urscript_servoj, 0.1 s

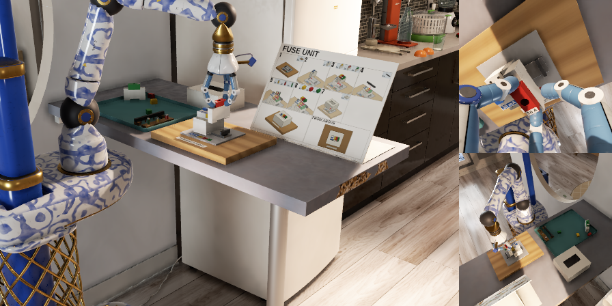R joints 14 12 -35 94 8 76 100, 368 -285 137, 1 1 -100, -86 -50 -2, 37, tips 0 -32 146, 14 8 142, -26 17 147. Torso joints 530. Base. Camera -803 -1394 614, 68 63 -37, 68 -73 1
servoj([0.2437, 0.2179, -0.6068, 1.6402, 0.1439, 1.3259, 1.7384])
rq_move(189)
set_thumb([0.000, -0.032, 0.146])
set_index([0.014, 0.008, 0.142])
set_middle([-0.026, 0.017, 0.147])
set_torso([0.530])
set_base([0.000, 0.000, 0.0000])

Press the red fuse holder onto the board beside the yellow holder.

servoj([0.2409, 0.2178, -0.6035, 1.6879, 0.1435, 1.2715, 1.7319])
rq_move(216)
set_thumb([0.000, -0.021, 0.143])
set_index([0.014, 0.008, 0.141])
set_middle([-0.016, 0.000, 0.141])
set_base([0.000, 0.000, -0.0001])
